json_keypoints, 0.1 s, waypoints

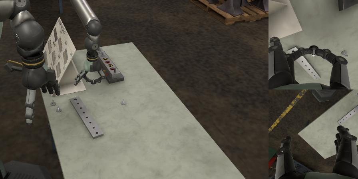R 487 -274 417, 0 0 -100, 0 100 0, 126, tips 0 -75 145, 23 74 147, 0 74 147, -23 74 147. L 460 317 81, 0 0 -100, 98 18 0, 4, tips 0 13 128, 23 -94 136, 0 -9 131, -23 -90 139. Base. Camera 864 -901 1008, -12 79 -60, 98 19 6
{"right": {"points": [487.0, -273.6, 536.9, 486.8, -346.6, 416.9, 486.8, -200.5, 417.0], "thumb": [0.0, -75.3, 145.1], "index": [23.0, 73.6, 146.7], "middle": [0.0, 73.7, 146.7], "ring": [-23.0, 73.7, 146.7]}, "left": {"points": [460.1, 317.5, 201.1, 471.7, 319.4, 81.1, 448.5, 315.0, 81.2], "thumb": [0.0, 12.8, 128.5], "index": [23.0, -94.4, 136.2], "middle": [0.0, -8.5, 130.8], "ring": [-23.0, -90.1, 138.7]}, "base": [0.0, 0.0, 0.000]}

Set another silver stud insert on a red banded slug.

{"right": {"points": [486.6, -273.3, 536.7, 486.5, -346.3, 416.6, 486.5, -200.2, 416.7]}, "left": {"points": [467.7, 388.9, 209.4, 477.3, 390.7, 89.3, 457.7, 386.4, 89.4], "thumb": [0.0, 11.9, 128.4], "index": [23.0, -95.4, 135.7], "middle": [0.0, -5.3, 129.2], "ring": [-23.0, -89.8, 139.2]}, "base": [0.3, 0.1, 0.000]}
